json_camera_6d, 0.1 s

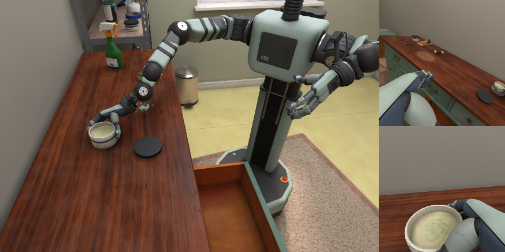R -292 28 825, -20 96 -20, -97 -16 19, 81, tips 13 -13 101, 17 90 102, 3 96 101, -10 92 101. L 263 -87 644, -78 12 62, 38 -70 61, 81, tips 13 31 89, 18 -110 90, 3 -111 91, -11 -111 88. Camera 1550, 0 -76 -65
{"right": {"position": [-0.292, 0.028, 0.825], "rotation": [-0.147, -0.235, -0.961, -0.969, -0.160, 0.188], "gripper": 0.081, "thumb": [0.013, -0.013, 0.101], "index": [0.017, 0.090, 0.102], "middle": [0.003, 0.096, 0.101], "ring": [-0.010, 0.092, 0.101]}, "left": {"position": [0.263, -0.087, 0.644], "rotation": [-0.507, -0.702, -0.500, 0.375, -0.702, 0.605], "gripper": 0.081, "thumb": [0.013, 0.031, 0.089], "index": [0.018, -0.110, 0.090], "middle": [0.003, -0.111, 0.091], "ring": [-0.011, -0.111, 0.088]}}

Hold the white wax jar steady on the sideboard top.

{"right": {"position": [-0.292, 0.028, 0.825], "rotation": [-0.148, -0.236, -0.961, -0.969, -0.160, 0.188], "gripper": 0.081, "thumb": [0.013, -0.006, 0.103], "index": [0.017, 0.085, 0.104], "middle": [0.003, 0.092, 0.102], "ring": [-0.010, 0.090, 0.102]}, "left": {"position": [0.263, -0.087, 0.644], "rotation": [-0.507, -0.702, -0.500, 0.375, -0.702, 0.606], "gripper": 0.081, "thumb": [0.013, 0.031, 0.089], "index": [0.018, -0.110, 0.090], "middle": [0.003, -0.111, 0.091], "ring": [-0.011, -0.111, 0.087]}}
